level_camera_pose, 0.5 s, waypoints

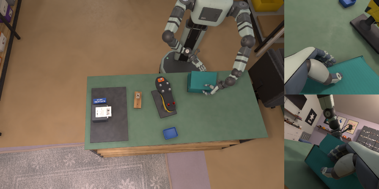R 574 1409 815, 63 65 -43, 16 -65 -75, 29, tips 12 18 104, 18 60 106, 3 60 105, -9 59 102. L 553 1393 640, -69 52 50, 7 -64 77, 30, tips 12 -18 104, 18 -60 106, 3 -61 105, -11 -67 103. Base. Camera 1492, 4 92 38, 100 -5 0
R644852454563565457516435425029t500500500i500500500m500500500r500500500 L638848410431552550507436577030t500500500i500500500m500500500r500500500 B500500500

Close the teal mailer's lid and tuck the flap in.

R644851463562568461516440422029t500499500i499500499r497510501 L638848411431551551508435576029t501500501m500502500r501520495
